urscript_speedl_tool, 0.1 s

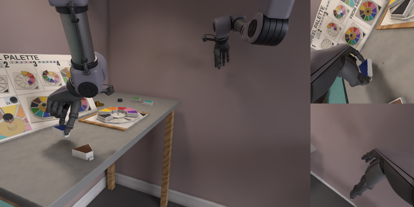R 349 45 1044, 17 99 -1, 26 -4 96, 96, tips 15 -12 123, 26 105 124, 5 106 125, -16 106 122, -40 102 103. L -276 230 545, -23 95 -20, 73 3 -69, 28, tips 15 -16 124, 23 -73 125, 5 -43 68, -11 -40 60, -27 -38 55. Base. Camera 286, 1 25 97, 100 -5 0

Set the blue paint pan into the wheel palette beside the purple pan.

speedl(in_tool([0.000, 0.000, 0.000, 0.00, 0.00, 0.00]), a=5) # right
rq_move(0) # right
set_thumb([0.000, 0.000, 0.000]) # right
set_index([0.000, 0.000, 0.000]) # right
set_middle([0.000, 0.000, 0.000]) # right
set_ring([0.000, 0.000, 0.000]) # right
set_little([0.000, 0.000, 0.000]) # right
speedl(in_tool([0.030, -0.036, -0.190, 0.10, -0.02, 0.27]), a=5) # left
rq_move(221) # left
set_thumb([0.000, 0.000, 0.000]) # left
set_index([0.000, 0.000, 0.000]) # left
set_middle([0.000, 0.000, -0.015]) # left
set_ring([0.000, -0.007, -0.010]) # left
set_little([0.000, -0.005, -0.016]) # left
set_base([0.000, 0.000, 0.00])
